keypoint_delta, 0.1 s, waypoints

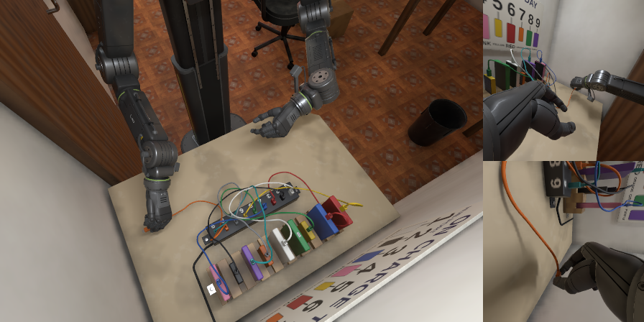R -237 704 140, -59 69 -43, 59 0 -80, 0, tips 15 32 104, 13 51 106, 5 37 53, -8 36 47, -18 35 43. L 43 591 385, -84 53 12, 20 10 97, 12, tips 12 -22 104, 12 -57 105, 5 -37 62, -8 -34 56, -18 -33 50. Base. Camera 759, 1 90 43, 100 -1 0

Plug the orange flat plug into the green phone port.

R500499500503502497498502504t500511496i502490497m500500501r500500500l500500500 L500501500500499496502500504t500500500i500500500m500500500r500500500l500500500 B500500500
